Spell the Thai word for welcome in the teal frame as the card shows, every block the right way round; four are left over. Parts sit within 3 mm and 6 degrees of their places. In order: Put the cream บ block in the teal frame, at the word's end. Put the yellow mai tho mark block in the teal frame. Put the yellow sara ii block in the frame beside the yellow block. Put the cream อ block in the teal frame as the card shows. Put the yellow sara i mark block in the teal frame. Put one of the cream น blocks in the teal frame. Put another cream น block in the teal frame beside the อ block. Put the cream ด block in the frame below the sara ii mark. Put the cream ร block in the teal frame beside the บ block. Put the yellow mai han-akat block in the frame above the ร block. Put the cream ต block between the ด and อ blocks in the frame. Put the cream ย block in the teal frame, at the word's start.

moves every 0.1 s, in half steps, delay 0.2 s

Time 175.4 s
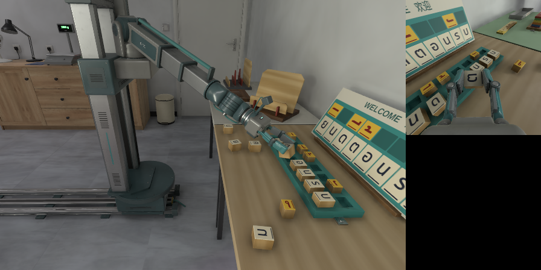C527 R565583389565532431427505432039e512557446

R522500516498542494500
R522502516504542500500
R520504516510542504500
R520506514516540508500
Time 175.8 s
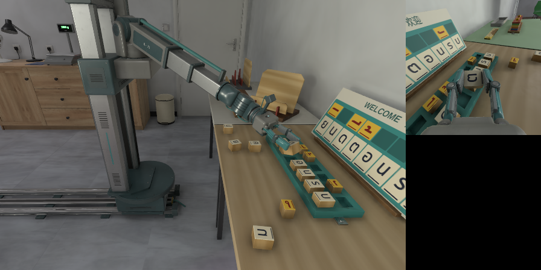C527 R569582392548526416412509453039e525559455

R518506514520536510500
R516506514524534512500
R516508516528530513500
R516506514530528513500
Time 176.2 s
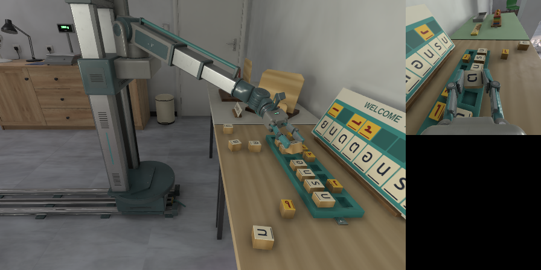C527 R572583394525536410403507476039e540554459

R516510514532526513500
R512516512528520511500
R510524510522514506500
R506532506514508504500
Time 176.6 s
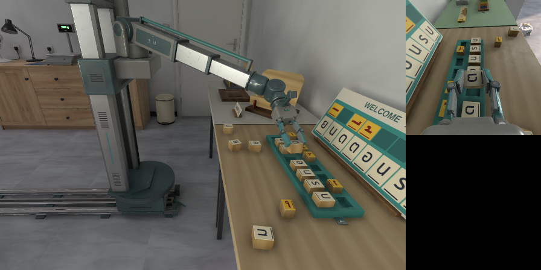C527 R575585397506553416400502494039e552548458

R502534502
R500530500
R500520498
hold
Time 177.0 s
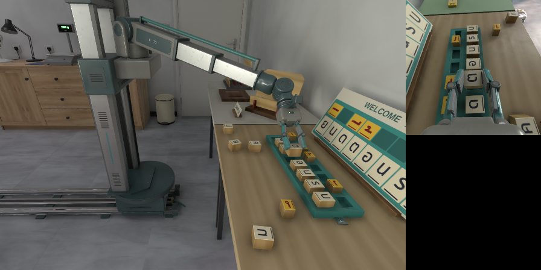C527 R576590398501560420400500499039e555550456

hold
hold
R500508500
R500516500
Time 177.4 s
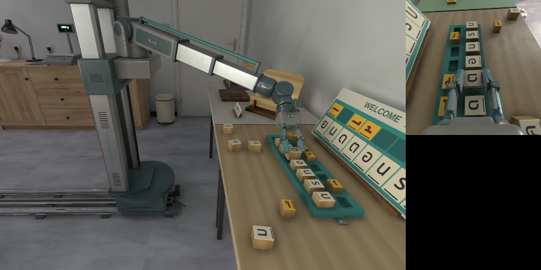C527 R576592398501560420400500499039e555551456

R500524500500498500500
R500526500
R500518500
hold
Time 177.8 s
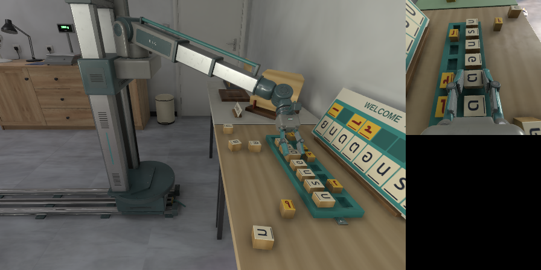C527 R576596398501560420400500498039e555555456

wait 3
R500502500500500500510
R500502500500500500508
hold
hold
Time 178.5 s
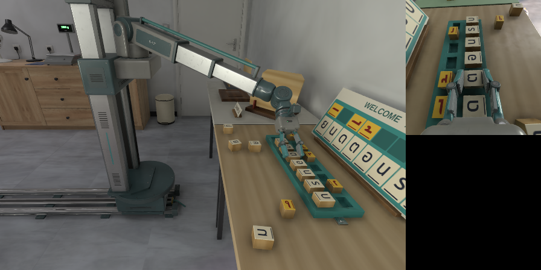C527 R576597398501560420400500498039e555556456

hold
hold
R500488500
R500466500
R492452504
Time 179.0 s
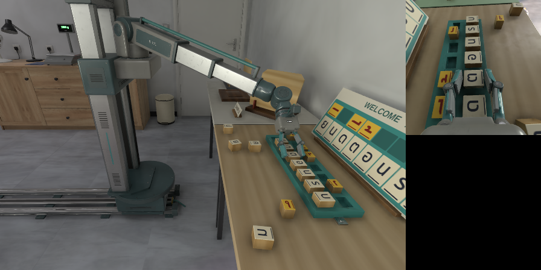C527 R576597398501560420400500498047e555555456

R480452512500496500500
R456466525502492500509
R427480541502486500500
R407492552502484500500
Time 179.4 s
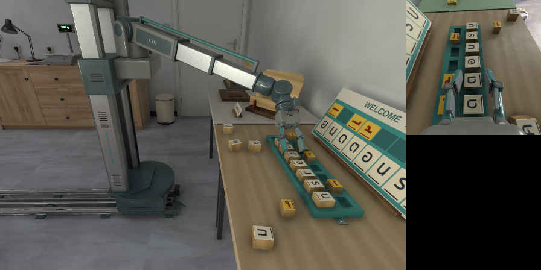C527 R575590399502560420400500498047e553550457

R399498556504482500500
R399502556504482500500
R399502556504482500500
R397502558504482500500
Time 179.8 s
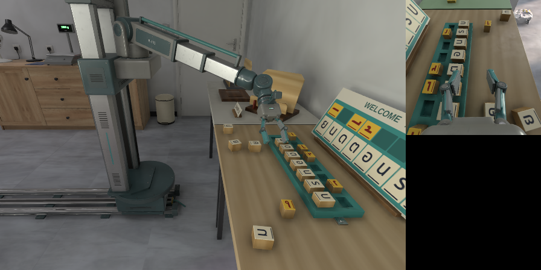C527 R558588408510562422401500487056e529546467

R397504556504480502500
R407508552504482502500
R425510543502486502500
R451512527502492500500
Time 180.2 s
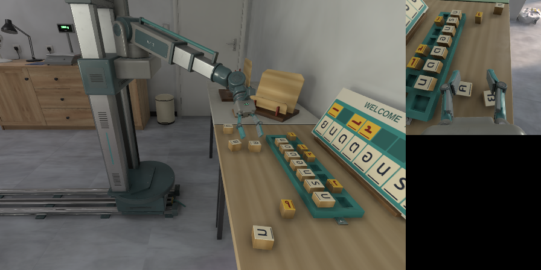C527 R539588419519564425403500475056e507545476

R476512514
R494510504
R500504500
hold
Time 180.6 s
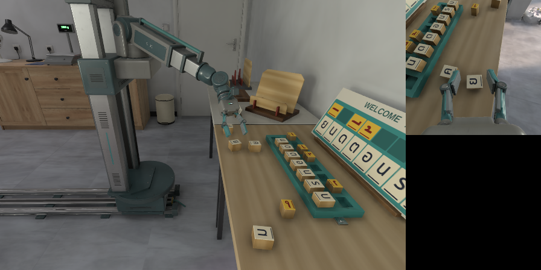C527 R531590423523564427405500470056e499545479

R500500500
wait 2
R500516500
R500530500
R502540500
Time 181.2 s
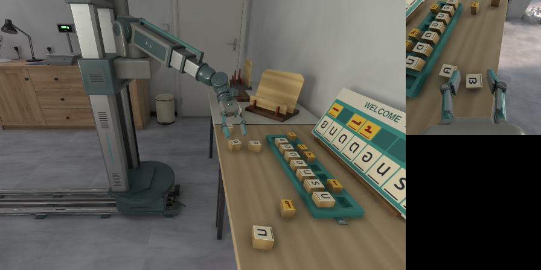C527 R531591423523564427405500470056e499546479

R502538500
R500528500
R500518500500500500460
R500510500500500500460
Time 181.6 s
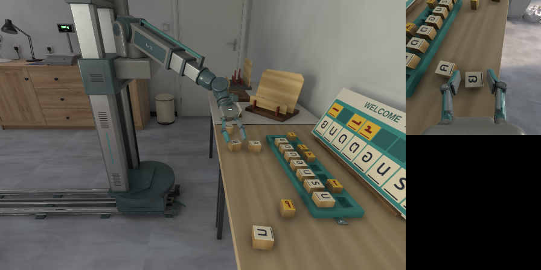C527 R531596423523564427405500470056e500551479

R500506500500500500460
R500504500500500500460
R500502500500500500460
R500500500500500500490
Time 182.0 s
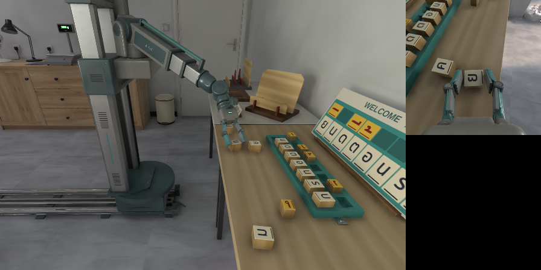C527 R531599423523564427405500470042e500553479

R500500500500500500490
R500500500500500500490
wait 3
R500466500
R502434500
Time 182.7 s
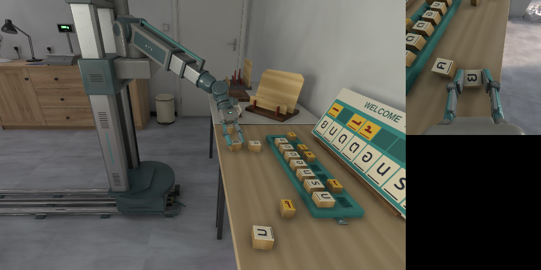C527 R531599423523564427405500470039e500553479

R516422504500502500500
R538434511500506500500
R574458519500514500500
R604476528500520500500
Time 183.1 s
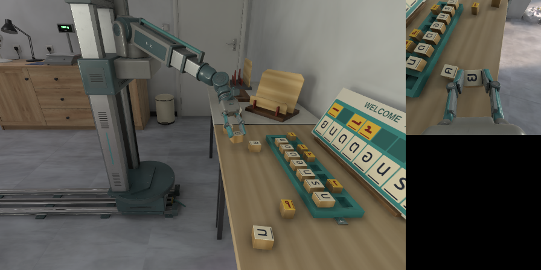C527 R533589424522564427404500471039e500545479

R621490532498522500500
R627498534498522500500
R625500534498524500500
R621504534500522498500
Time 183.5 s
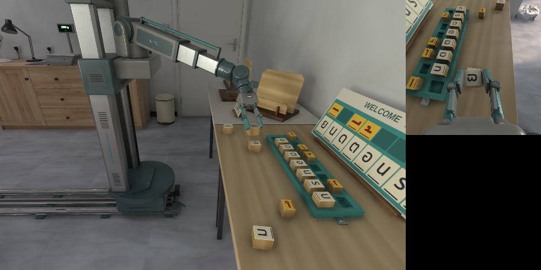C527 R554584429512564424401500484039e526542484

R603512530500520498500
R578522521500514500500
R546532513500508500500
R520536504
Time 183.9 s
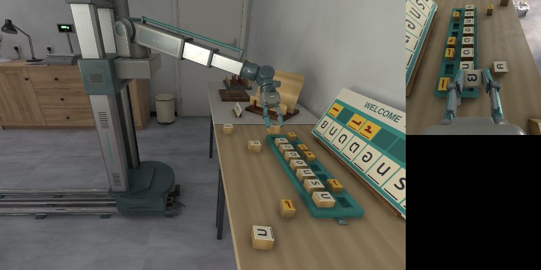C527 R573586435503564423400500497039e549544488

R504530502
R498520500
hold
hold
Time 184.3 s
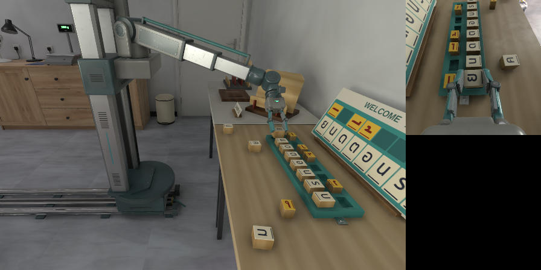C527 R576592435502564423400500498039e552549488

hold
R500508500
R500516500
R500524500
R500526500
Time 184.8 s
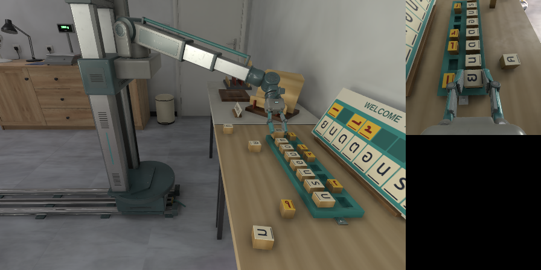C527 R575592435502564423400500498039e552549488

R500520500
R500512500
hold
hold
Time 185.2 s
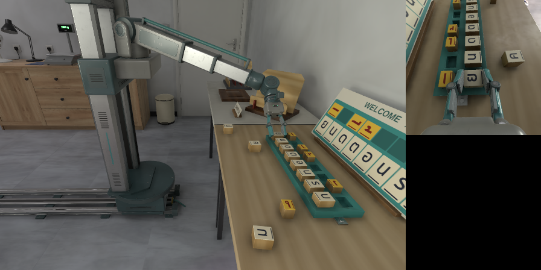C527 R575597435502564423400500498039e552553488

R500502500502500500510
R500502500502500500508
hold
hold
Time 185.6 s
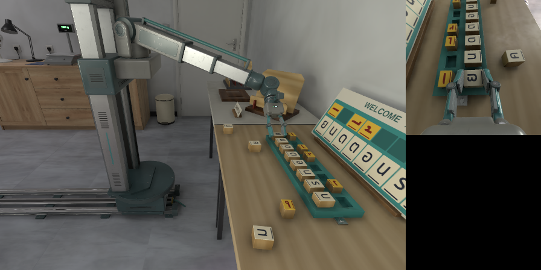C527 R575597435502564423400500498045e552553488

R500486500
R500464500
R492448500
R476444500
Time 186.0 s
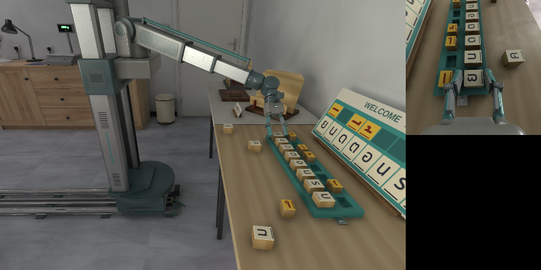C527 R576595435502564423400500498047e552551488

R452448499500500500540
R424452499500500500540
R402456498500500500540
R392456498498500500540
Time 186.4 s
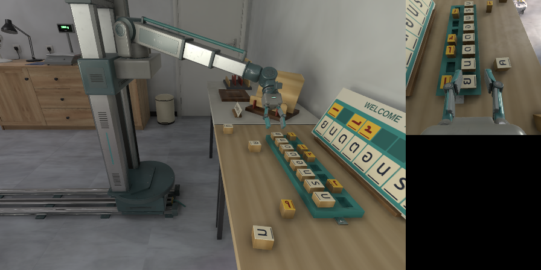C527 R568585435502564423400500498050e545542488

R392458498498500500536
R394460498
R400464498
R414468498
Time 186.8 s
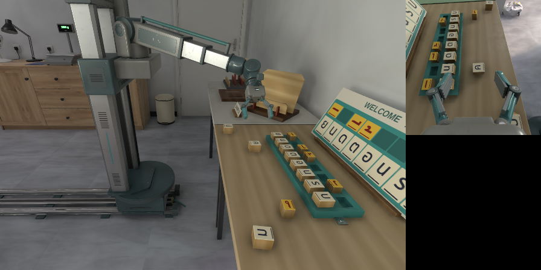C527 R549577435502564423400501498095e526535490

R434476499
R456484499
R476490500
hold
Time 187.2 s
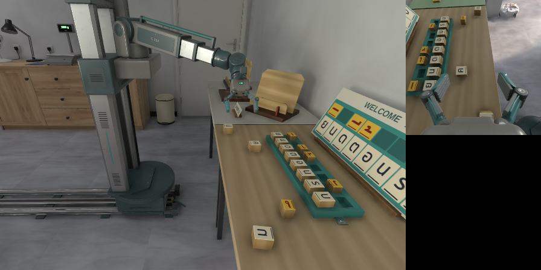C527 R536573435502564423400501498096e515532490

hold
hold
hold
hold
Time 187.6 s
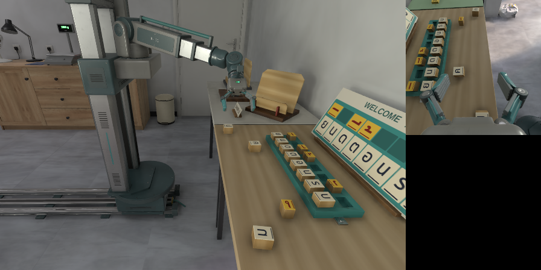C527 R534572435502564423400500498096e512530490

hold
hold
hold
hold
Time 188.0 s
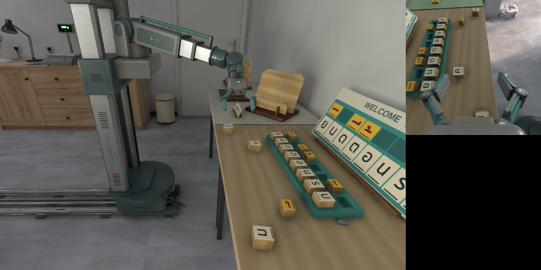C527 R534572435502564423400500498096e512531490

hold
hold
hold
hold
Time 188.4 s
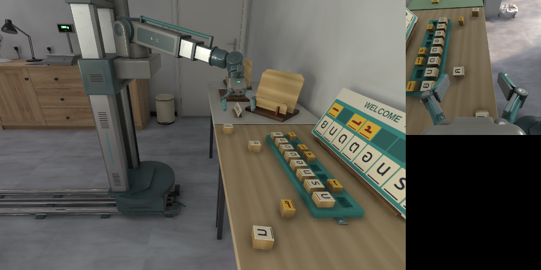C527 R534572435502564423400500498096e512531490

done
